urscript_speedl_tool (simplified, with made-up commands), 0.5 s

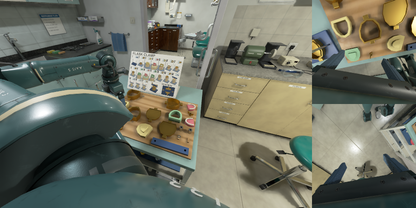R 428 188 -47, 0 100 0, -64 0 77, 110. L -197 358 438, -1 100 1, 67 1 -74, 110. Base. Head 50 40. Camera 513, 0 65 76, 100 0 0

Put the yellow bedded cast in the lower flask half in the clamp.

right: speedl(in_tool([0.000, 0.000, 0.000, 0.00, 0.00, 0.00]), a=5)
right: rq_move(0)
left: speedl(in_tool([0.063, 0.202, 0.103, -0.01, 0.01, 1.00]), a=5)
left: rq_move(0)
set_base([0.000, 0.000, 0.000])
set_head([0.00, 0.00])
